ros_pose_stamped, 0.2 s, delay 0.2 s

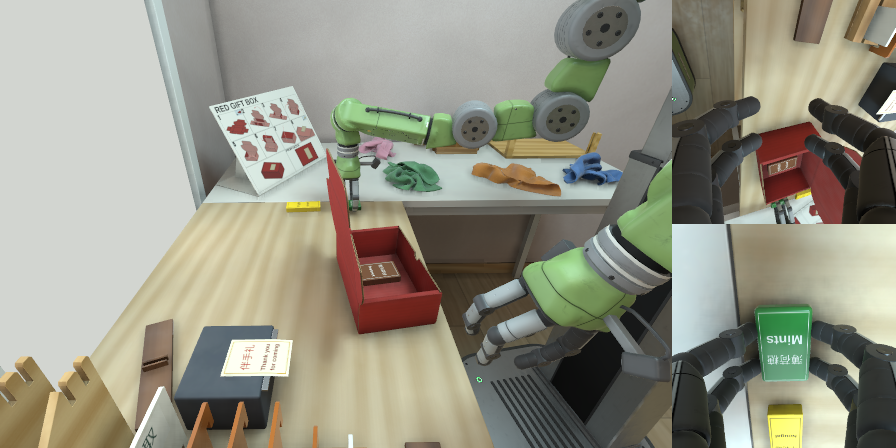R 528 -408 796, 0 0 -100, 12 99 0, 41, tips 18 -28 146, 18 29 146, -18 29 146, -18 -28 146. L 480 234 928, 34 -26 -90, 94 0 35, 40, tips 18 28 147, 18 -28 147, -18 -28 147, -18 28 146. Base. Camera 718 470 1258, -15 -85 -51, -98 18 -1
right_pose: {position: {x: 0.5283, y: -0.4084, z: 0.7957}, orientation: {x: -0.062, y: -0.998, z: 0.001, w: 0.001}}
right_gripper: {position: 0.0414}
right_thumb: {thumb_x: 0.0185, thumb_y: -0.0282, thumb_z: 0.1462}
right_index: {index_x: 0.0184, index_y: 0.0292, index_z: 0.1462}
right_middle: {middle_x: -0.0184, middle_y: 0.0291, middle_z: 0.1463}
right_ring: {ring_x: -0.0184, ring_y: -0.0282, ring_z: 0.1464}
left_pose: {position: {x: 0.4798, y: 0.2341, z: 0.9279}, orientation: {x: 0.706, y: 0.674, z: 0.031, w: 0.217}}
left_gripper: {position: 0.0403}
left_thumb: {thumb_x: 0.0180, thumb_y: 0.0281, thumb_z: 0.1469}
left_index: {index_x: 0.0184, index_y: -0.0282, index_z: 0.1468}
left_middle: {middle_x: -0.0184, middle_y: -0.0282, middle_z: 0.1468}
left_ring: {ring_x: -0.0184, ring_y: 0.0277, ring_z: 0.1465}
base: {forward: 0.0000, left: 0.0000, turn_left: 0.000}

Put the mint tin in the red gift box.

right_pose: {position: {x: 0.5282, y: -0.4030, z: 0.8208}, orientation: {x: -0.062, y: -0.998, z: 0.001, w: 0.001}}
right_gripper: {position: 0.0264}
right_thumb: {thumb_x: 0.0185, thumb_y: -0.0196, thumb_z: 0.1445}
right_index: {index_x: 0.0184, index_y: 0.0167, index_z: 0.1434}
right_middle: {middle_x: -0.0184, middle_y: 0.0162, middle_z: 0.1435}
right_ring: {ring_x: -0.0184, ring_y: -0.0150, ring_z: 0.1429}
left_pose: {position: {x: 0.4797, y: 0.2342, z: 0.9280}, orientation: {x: 0.706, y: 0.674, z: 0.030, w: 0.216}}
left_index: {index_x: 0.0184, index_y: -0.0277, index_z: 0.1471}
left_middle: {middle_x: -0.0184, middle_y: -0.0283, middle_z: 0.1471}
left_ring: {ring_x: -0.0184, ring_y: 0.0284, ring_z: 0.1467}
base: {forward: 0.0001, left: -0.0001, turn_left: 0.000}
